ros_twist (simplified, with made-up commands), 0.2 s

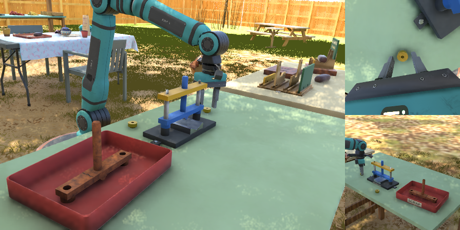R 699 147 29, 0 -1 -100, -30 -95 0, 47. Base. Camera 1402 -653 372, -70 63 -35, 65 76 6

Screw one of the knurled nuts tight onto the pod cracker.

twist: {linear: {x: -0.002, y: -0.002, z: -0.037}, angular: {x: 0.00, y: 0.00, z: 0.00}}
gripper: {position: 0.047}
cmd_vel: {linear: {x: 0.000, y: 0.000}, angular: {z: 0.00}}
